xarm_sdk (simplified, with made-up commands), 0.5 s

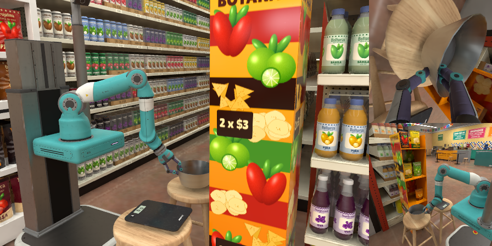R 428 264 524, 49 32 -81, 67 44 59, 0, tips 0 -6 121, 10 5 122, -10 7 123. Camera 1068 -825 1020, -47 86 -20, 88 48 -1
arm.set_servo_cartesian([427.8, 264.2, 523.6, 143.8, 0.0, 123.4])
arm.set_gripper_position(0)
arm.move_thumb(0.0, -6.3, 121.1)
arm.move_index(9.7, 4.8, 122.3)
arm.move_middle(-9.7, 7.4, 122.8)

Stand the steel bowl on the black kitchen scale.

arm.set_servo_cartesian([442.2, 178.7, 558.3, 143.7, 0.1, 109.1])
arm.set_gripper_position(1)
arm.move_thumb(0.0, 18.3, 105.5)
arm.move_index(9.7, -14.7, 110.8)
arm.move_middle(-9.7, -14.1, 110.8)
